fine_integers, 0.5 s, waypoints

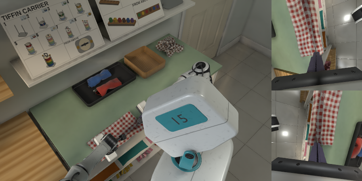R 398 -296 815, 37 -13 -92, 87 -31 39, 2. L 480 -23 813, 37 -14 -92, -86 32 -39, 2. Base. Camera 41 410 1942, 32 -59 -74, -87 -49 0
39850,-29571,81528,22897,16059,3246,224,47980,-2315,81295,-16434,23587,-4828,221,0,0,0

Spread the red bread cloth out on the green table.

42977,-30724,85342,22666,15793,3453,0,51559,-3580,84831,-16301,23413,-5078,0,3,1,0
